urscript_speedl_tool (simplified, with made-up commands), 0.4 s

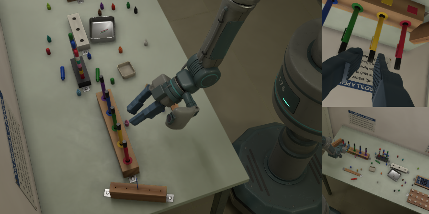R -84 1043 650, -78 56 -28, 34 0 -94, 22. Base. Camera 1217, -1 83 55, 100 1 0

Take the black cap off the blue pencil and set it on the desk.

speedl(in_tool([0.000, -0.213, 0.004, 0.00, 0.00, 0.00]), a=5)
rq_move(192)
set_base([0.000, 0.000, 0.000])
